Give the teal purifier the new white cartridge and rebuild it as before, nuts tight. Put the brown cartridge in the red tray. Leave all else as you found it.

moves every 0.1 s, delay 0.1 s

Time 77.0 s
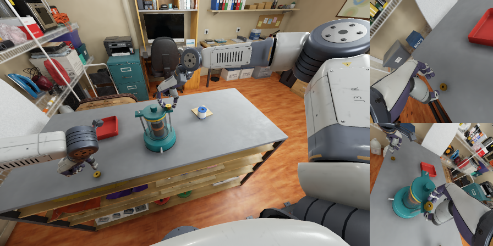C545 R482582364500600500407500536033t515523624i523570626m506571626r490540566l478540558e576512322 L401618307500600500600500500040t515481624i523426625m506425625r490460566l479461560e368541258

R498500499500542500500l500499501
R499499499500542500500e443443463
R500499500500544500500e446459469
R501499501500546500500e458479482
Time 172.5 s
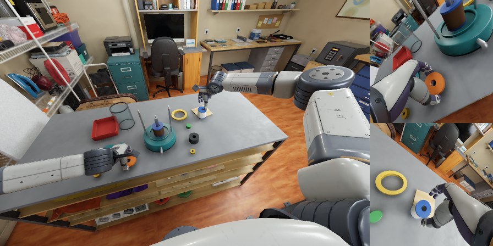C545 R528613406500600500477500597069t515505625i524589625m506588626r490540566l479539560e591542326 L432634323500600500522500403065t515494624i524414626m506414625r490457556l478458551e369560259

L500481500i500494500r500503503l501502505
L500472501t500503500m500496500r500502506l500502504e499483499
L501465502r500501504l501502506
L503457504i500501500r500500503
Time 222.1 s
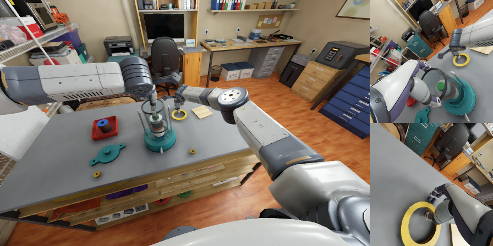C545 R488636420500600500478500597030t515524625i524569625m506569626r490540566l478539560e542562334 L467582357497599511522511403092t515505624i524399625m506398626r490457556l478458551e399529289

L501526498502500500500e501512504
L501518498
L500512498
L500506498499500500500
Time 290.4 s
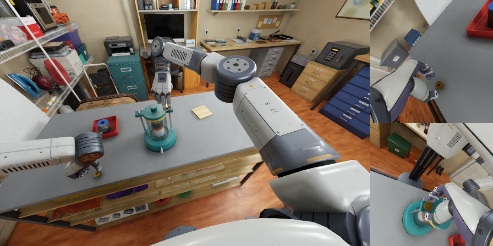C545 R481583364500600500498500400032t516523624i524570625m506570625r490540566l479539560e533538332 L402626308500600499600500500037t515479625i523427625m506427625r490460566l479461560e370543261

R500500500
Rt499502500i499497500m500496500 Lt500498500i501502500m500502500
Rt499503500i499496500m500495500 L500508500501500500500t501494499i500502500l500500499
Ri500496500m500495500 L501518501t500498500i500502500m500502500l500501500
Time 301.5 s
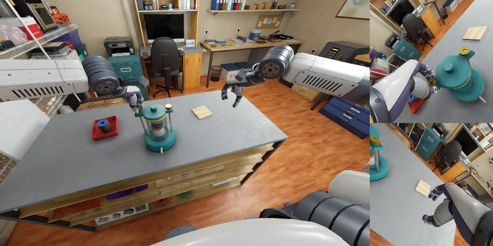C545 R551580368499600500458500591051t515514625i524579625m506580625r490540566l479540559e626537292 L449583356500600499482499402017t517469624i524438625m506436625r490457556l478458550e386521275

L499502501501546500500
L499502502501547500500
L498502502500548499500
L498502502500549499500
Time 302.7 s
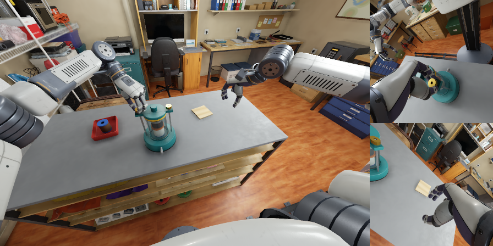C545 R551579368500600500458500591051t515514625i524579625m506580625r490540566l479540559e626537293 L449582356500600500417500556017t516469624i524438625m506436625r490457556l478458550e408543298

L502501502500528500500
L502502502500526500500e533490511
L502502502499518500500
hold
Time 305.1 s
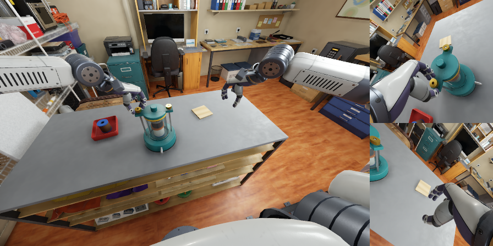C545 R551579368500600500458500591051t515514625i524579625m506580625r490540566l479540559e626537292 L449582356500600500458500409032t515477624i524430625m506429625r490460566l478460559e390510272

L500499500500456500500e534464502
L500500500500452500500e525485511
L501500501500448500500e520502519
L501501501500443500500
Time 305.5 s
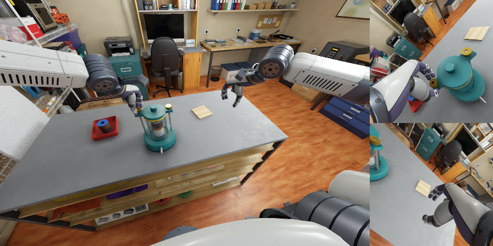C545 R551579368500600500458500591051t515514625i524579625m506580625r490540566l479540559e626537292 L449582356500600500517500402032t515477624i524430625m506429625r490460566l479461559e400502275

L501500501500441500500
L502499501500440500500e540507531
L502499501500439500500e529528536
L500501500499438500500e528535537
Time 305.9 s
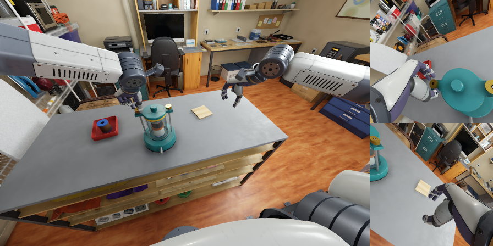C545 R551579368499600500458500591051t515514625i524579625m506580625r490540566l479540559e625537293 L449581357500600501582500442032t515477624i524430625m506429625r490460566l479461559e413505286

L499503500499439500500
L500502500499439500500
L502501499499439500500
L502500499499439500500
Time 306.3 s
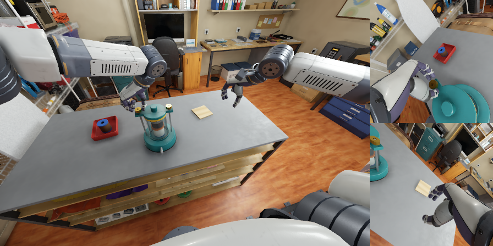C545 R551579368500600500458500591051t515514625i524579625m506580625r490540566l479540559e626537292 L449581357500600501598500518032t515477624i524430625m506429625r490460566l479461559e426516296

L500501499499441500500e532525516
L499501500499457500500e526514509
L500500500500479500500
L501499500
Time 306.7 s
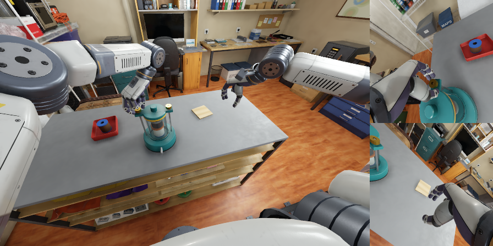C545 R551579367500600500458500591051t515514625i524579625m506580625r490540566l479540559e626537292 L449582356500600500572501570032t515477624i524430625m506429625r490460566l479461559e436522300

hold
hold
L499501501t500495500i500505500m500505500
L499502500
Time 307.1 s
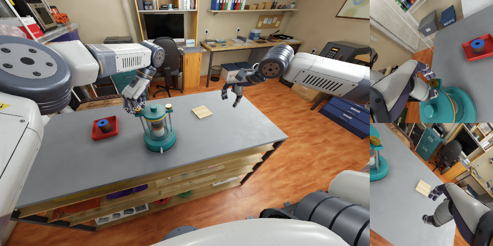C545 R551579367500600500458500591051t515514625i524579625m506580625r490540566l479540559e626537292 L449581356500600500572500569031t515476624i524431625m506430625r490460566l479461559e436523300

L499502500500501500500t500495500m500505500
L500502499t500495500i500505500m500505500
L500501500500502500500t500496500i500505500m500505500
L500501500500503500500t500501500i500505500m500501500e496501500
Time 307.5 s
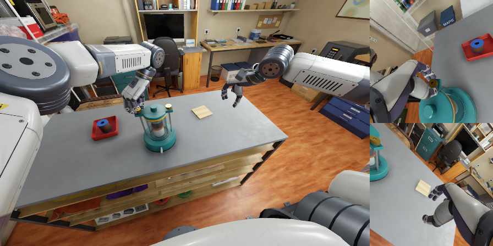C545 R551579368500600500458500591051t515514625i524579625m506580625r490540566l479540559e626537292 L449582356500600500573500568021t515472625i524437626m506436626r490460566l479461559e436523300

L500501500500505500500t500495498i499502499m500503498e494501499
L500501500500510500500t501484495i498506498m500508497r500500497l500499498e491501499
L501501500500527500500t502473491i498510496m500512495
L500500500500545500500t502471489i498513495m499513494l501500497
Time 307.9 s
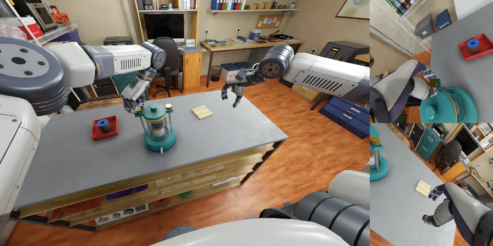C545 R551579367500600500458500591051t515514625i524579625m506580625r490540566l479540559e626537292 L449582356500600500583500556018t516470624i523438625m506436625r490460564l479460558e432522300

L500500500500557500500m499514494r500500497l501500498
L500500499500560499500l501499498
L500500499500561499500r500500497l500500498
L499500499500560500500r500500497l500500498
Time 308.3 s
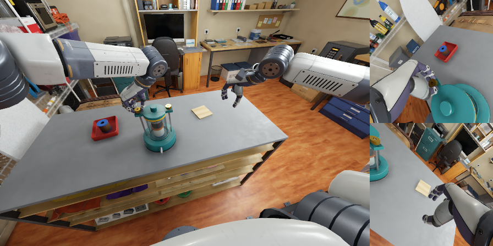C545 R551579368499600500458500591051t515514625i524579625m506580625r490540566l479540559e626537292 L449582356500600500598500482017t516469624i524438625m506437625r490460562l479460555e419514293

L499500499500559500500
L499500499500560500500t500473490r500500497l500499498e450499473
L499500499500560499500
L498500499500560499500e450511470
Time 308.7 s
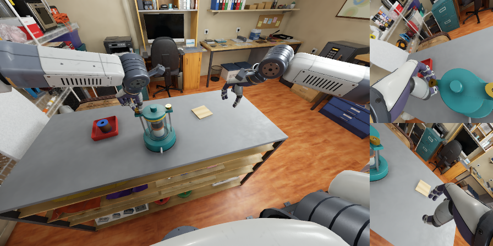C545 R551579368499600500458500591051t515514625i524579625m506580625r490540566l479540559e626537292 L449582356500600500557500418017t516469624i524438625m506437625r491460558l479459553e401513283

L498500500500558499500r499499498l500499498
L498500500500556500500
L498500500501552499500e469523482
L498500501500548499500r500498499
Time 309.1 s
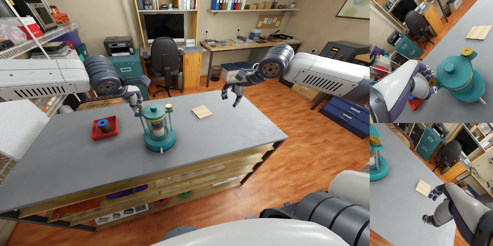C545 R551579367499600500458500591051t515514625i524579625m506580625r490540566l479540559e626537292 L449582356499600500485500401017t516469624i524438625m506437625r490459557l478458551e386521275

L498500501500544499500
L498500501500543499500e490526501
L498500501500542499500
L498500502499544499500
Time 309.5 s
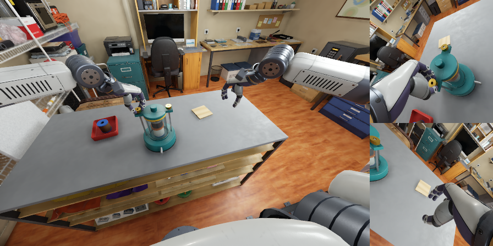C545 R551579368500600500458500591051t515514625i524579625m506580625r490540566l479540559e626537292 L449582356499600501434500425017t516469624i524438625m506437625r490457556l478458551e382530274

L498500502499549499500t499474489
L498500502499553499500e520527529
L499500502499556499500
L499500502499559499500
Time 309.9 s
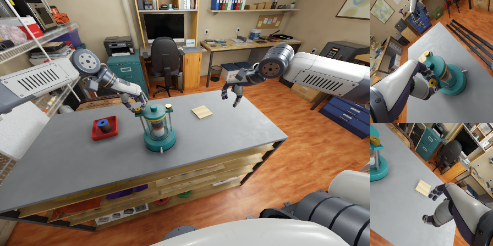C545 R551579368500600500458500591051t515514625i524579625m506580625r490540566l479540559e626537292 L449582356499600501402499483017t516469624i524437625m506436625r490457556l478458551e388540283

L499500502499560499500e551509540
L500500502499558500500
L500500502499549500500
L501500501498539500500t498475490i498514495
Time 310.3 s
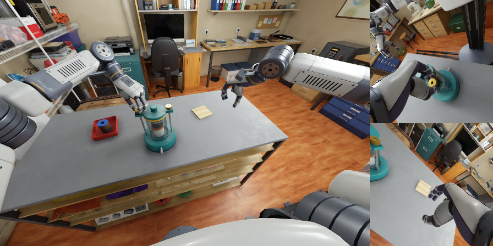C545 R551580368500600500458500591051t515514625i524579625m506580625r490540566l479540559e626537292 L448583356500600501416499554017t516468624i524437625m506436625r490457556l478458551e406543297

L501500501498532500500e542496516
L501500501499528501500e537487511
L501500501500517501500
hold
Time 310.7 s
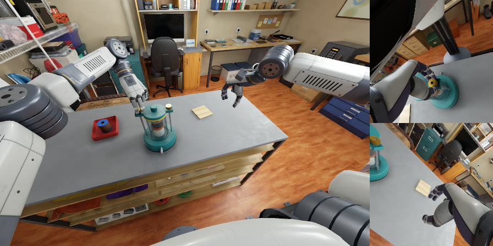C545 R551579368500600500458500591051t515514625i524579625m506580625r490540566l479540559e626537292 L449582356500600501441499580017t516469624i524437625m506436625r490457556l478458551e419540301

L500500501499501500500
hold
L501500501
Lt499477491i498512496m500514494
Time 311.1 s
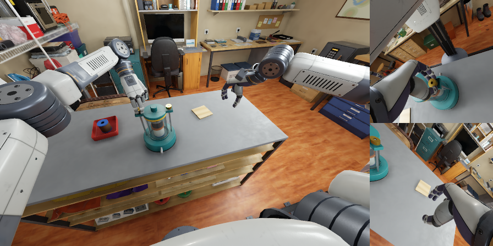C545 R551579368500600500458500591051t515514625i524579625m506580625r490540566l479540559e626537292 L448583356500600500442500581017t515468624i524438625m506436625r490457556l478458551e420540302

L501499501t499490497i499505499m500506498
L501498501499497500500t500501500i500499500m500499500
L501497501499495500500t500502500i500497500m500498500
L500498500500492500500t500504500i500496500m500496500
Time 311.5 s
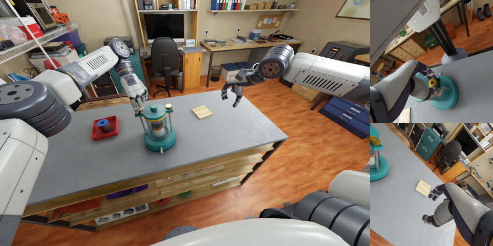C545 R551579368500600500458500591051t515514625i524579625m506580625r490540566l479540559e626537292 L449582356500600500440500580021t515470624i524435625m506433626r490457556l478458551e420540301

L500499500500478500500t500507500i500494500m500495500r500502502l500501502e474497490
L499500500500460500500i499494500m500495499r500502506l500502505
L499500499500445500500i499497500m500498499r500500505l500501504e439495470
L499499499500439499500t500501500r500501503
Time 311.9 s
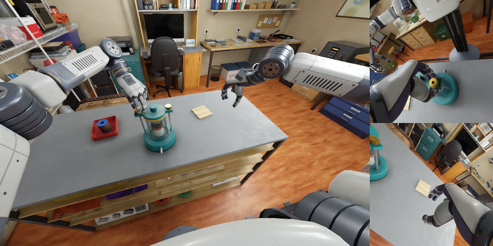C545 R551579367499600500458500591051t515514625i524579625m506580625r490540566l479540559e625537292 L448582357499600500412499547033t515477624i524429625m506429625r490459561l478460555e405539295

L499499498500438499500i500501500m500501500r500500502l500500502e443488460
L500499499500439499500r500500502
L501499499500441499500r500500502e464476461
L502500499500444498500r500500502l501500502
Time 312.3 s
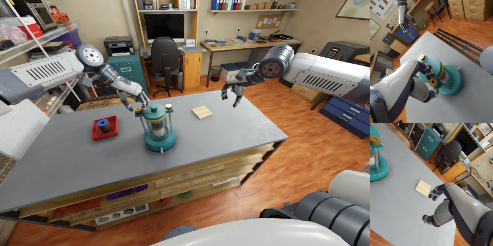C545 R551579368499600500458500591051t515514625i524579625m506580625r490540566l479540559e626537292 L448582356499600500405499470032t515477624i524430625m506429625r490459563l478460557e387533281

L501500499501447499500r500500502e489461472
L501500499501452499500r500500502e503453480
L501499500501455500500r500500502l500500501e518442485
L501500500500456499500
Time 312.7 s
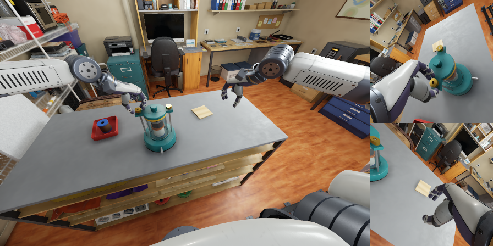C545 R551579368500600500458500591051t515514625i524579625m506580625r490540566l479540559e626537292 L449582356500600500442500418032t515477624i524430625m506429625r490459565l479460558e387516272

L501500500500457500500l500501501e542443495
L500500500500457500500
L500499500500455500500e539470505
L500499500500450500500e523494514
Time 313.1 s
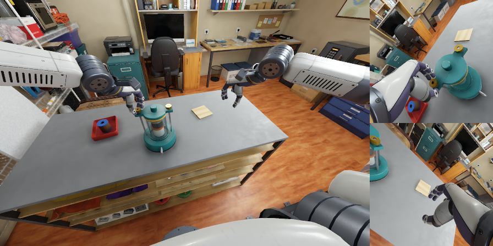C545 R551579368500600500458500591051t515514625i524579625m506580625r490540566l479540559e625537292 L448582356499600500495500400032t515477624i524430625m506429625r490459566l478461559e402498271

L501500501500447499500e514513524
L500501502500443500500e524513529
L500501502500441500500e532513531
L502500501500438500500e530525536
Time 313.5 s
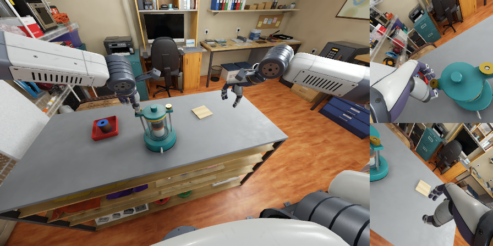C545 R551579367500600500458500591051t515514625i524579625m506580625r490540566l479540559e626537292 L449582356500600500562500422032t515477624i524430625m506429625r490459566l478461559e411502281

L502500500500438500500e526535537
L501501499499438500500
L500502500499439500500
L501501500499439499500
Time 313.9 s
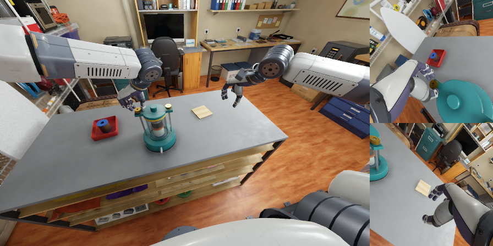C545 R551579367500600500458500591051t515514625i524579625m506580625r490540566l479540559e626537292 L449581356500600501600500490032t515477624i524430625m506429625r490459566l478461559e422513293

L501501500499439499500
L500501499499439500500e530528518
L500501499499450500500e529517512
L500500500500471500500
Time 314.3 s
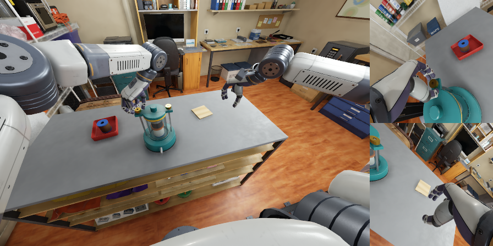C545 R551579367500600500458500591051t515514625i524579625m506580625r490540566l479540559e626537292 L449582356500600500578500563032t515477624i524430625m506429625r490459566l478461559e434523300

hold
hold
L499500500500500500500
hold
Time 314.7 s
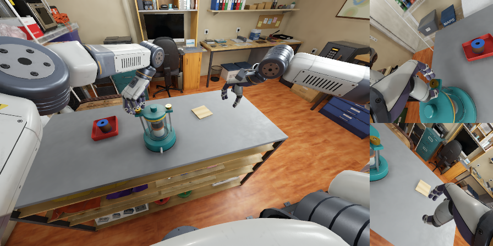C545 R551579368500600500458500591051t515514625i524579625m506580625r490540566l479540559e626537292 L449582356500600500572500570032t515477624i524430625m506429625r490459566l478461559e435523301

hold
L501501500t500496500i500504500m500504500
L501502500500501500500
Li500505500m500504500
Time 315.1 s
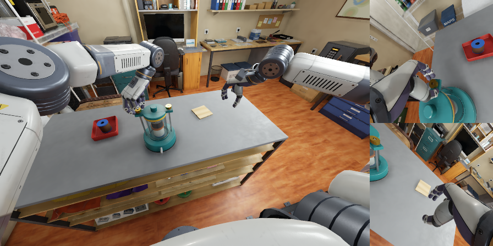C545 R551579368500600500458500591051t515514625i524579625m506580625r490540566l479540559e626537292 L449582356500600500572500570027t515474624i524433625m506432625r490459566l478461559e435523301

L501502500500502500500t500497500i500505500m500504500
L501501500500502500500t500497500i500505500m500504500
L500501500500503500500t500497500i500505500m501500500
L500500500500505500500t500499500i500499500m500499500e495501500
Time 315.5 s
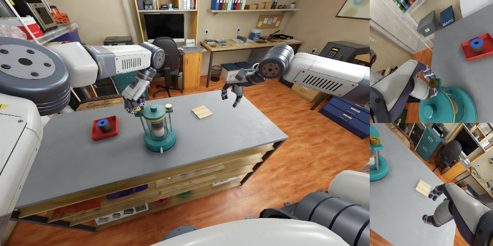C545 R551579368500600500458500591051t515514625i524579625m506580625r490540566l479540559e626537292 L449582356500600500574500568021t515472624i524437626m506435625r490459566l478461559e435523301

L500500500500510500500t500491498i499505498m500505498r500500499l500500499e491501499
L500501500500527500500t501481494i498510496m499510496r500500497l501500497
L500500500500545500500t501485495i499509497m500508497
L500499499500557500500t501484495i499509497m500508497r500500497
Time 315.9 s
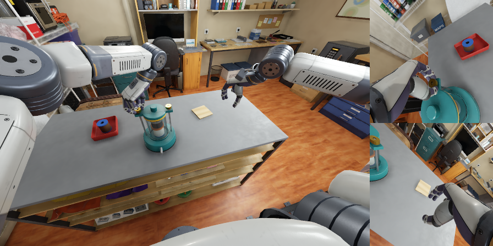C545 R551579367499600500458500591051t515514625i524579625m506580625r490540566l479540559e626537292 L449583356500600500591500541018t516470624i524437625m506436625r490459564l479461557e430520298

L500500499500560500500t501482494i499510497m500509497r500500497l501499497
L500500500500560500500t501479492i498511496m499510496
L500500500500560500500t501476491i498512496m499511496r500500497
L499500499500560499500t501475491i497513496r500500497l500500498
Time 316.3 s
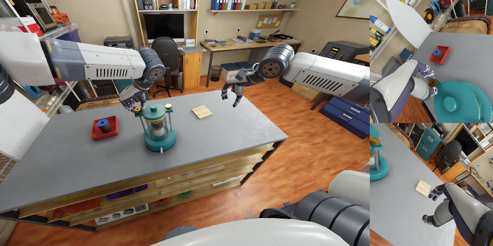C545 R551579368499600500458500591051t515514625i524579625m506580625r490540566l479540559e626537292 L449583356500600500593500464017t516469624i524438625m506436625r490459561l479460554e415513291

L499499499500560499500i498513496l500500498e449499472
L499500499500560499500m500512495r500499497l500500498
L499500499500560500500e451511471
L499500500500558500500
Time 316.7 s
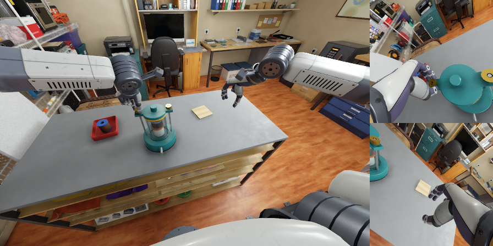C545 R551579367499600500458500591051t515514625i524579625m506580625r490540566l479540559e626537292 L449583356500600500539500408017t516469624i524438625m506436625r491459557l479460552e396515281

L499500500500556500500t501475490r499499499l500499499e462520477
L499500500500551499500
L499500500500548499500
L499500501500545499500t500476490r500499499l500499500
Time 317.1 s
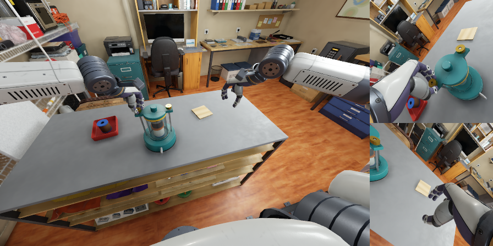C545 R551579367499600500458500591051t515514625i524579625m506580625r490540566l479540559e626537292 L449583356499600500471500404017t516469624i524438625m506436625r490458557l479459551e384523274

L499500501500544499500e490524500
L499500501500543499500
L499500501500545500500
L499500501499549500500
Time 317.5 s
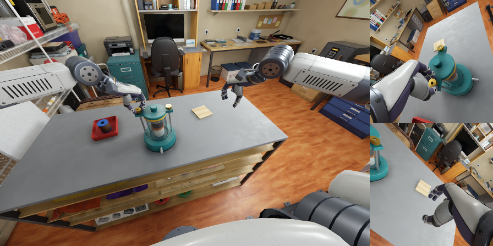C545 R551579368500600500458500591051t515514625i524579625m506580625r490540566l479540559e626537292 L449583356500600500424500435017t516469624i524438625m506436625r490457556l478458551e382534276

L499500502499553500500e520526527
L499500502499557500500
L500500502500560500500e542513538
L500500502499561500500
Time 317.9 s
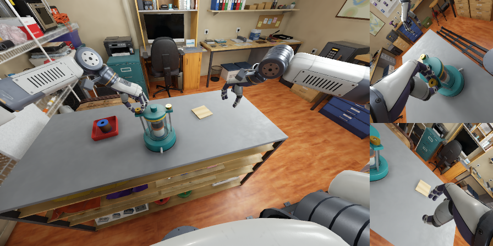C545 R551579368500600500458500591051t515514625i524579625m506580625r490540566l479540559e626537293 L449583356500600501400500502017t516469623i524438625m506436625r490457556l478458551e392542287

L500500502499559500500
L500500501499549500500e554498531
L501500501499540501500
L501500501499535501500
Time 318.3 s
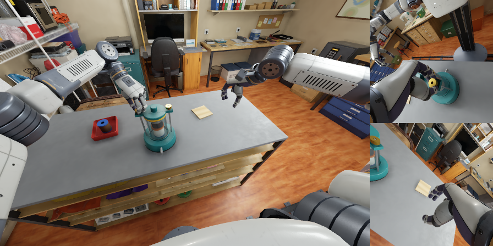C545 R551579368500600500458500591051t515514625i524579625m506580625r490540566l479540559e626537292 L449583356501600501423500564017t516469623i525438625m506436625r490457556l478458551e410543299

L501500501499528501500e538490512
L501500501499516501500
hold
L500500500500501501500
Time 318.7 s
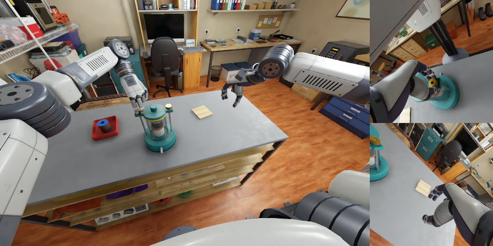C545 R551579368500600500458500591051t515514625i524579625m506580625r490540566l479540559e626537292 L449583357501600500441501581017t516469623i525438625m506436625r490457556l478458551e420540302

hold
Lt499476491m500512495
Lt499481493i498511496m500510496
L501499501500499501500t499493498i499504499m500504499
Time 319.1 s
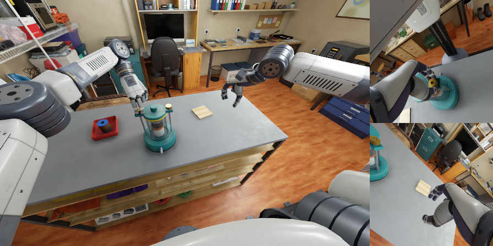C545 R551579368500600500458500591051t515514625i524579625m506580625r490540566l479540559e626537292 L449583356500600500441500581017t516469623i524438625m506436625r490457556l478458551e420540302

L501497501500498501500t500501500i500499500m500499500
L500497501500496500500t500503500i500497500m500497500
L500498500500492500500t500504500i500495500m500496500
L500499500500475500500t500506500i499493499m500495499r500502503l500501503
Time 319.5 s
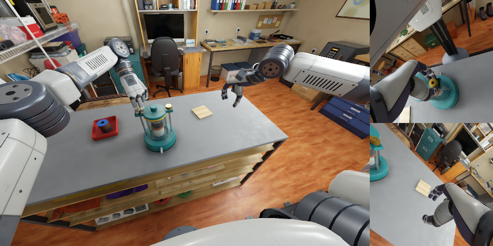C545 R551579367500600500458500591051t515514625i524579625m506580625r490540566l479540559e626537292 L449582356500600500437500578023t516472624i525434625m506433625r490457556l478458551e418540301

L500500500500456500500t499505501i499494500m500496500r500502506e449497478
L498500499500443500500i499497500m500498500r500502506l501502506
L498500498500439500500r500500503e437492461
L499499498500439499500r500500502l500500503e445489460
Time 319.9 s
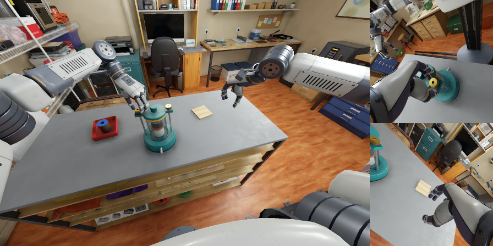C545 R551579368500600500458500591051t515514625i524579625m506580625r490540566l479540559e626537292 L449582357499600500403499524033t515477624i524429625m506429625r490460562l479460557e398539291

L501499499500439499500r500500502l500500502
L501499499501441499500r500501503l500500502e466474462
L501500499501445499500r500500502
L500500499501449499500r500500502
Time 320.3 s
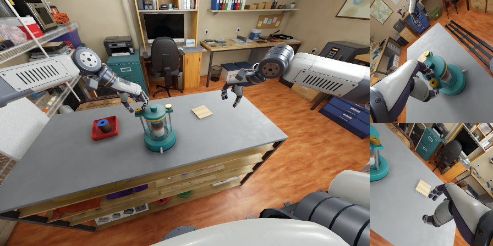C545 R551579368499600500458500591051t515514625i524579625m506580625r490540566l479540559e626537292 L449582356499600500413499450033t515477625i524429625m506429625r490460565l479460559e385530277

L501500499501454499500e505453481
L501500500500457500500
L501500500500457500500e532439491
L501500500500458500500
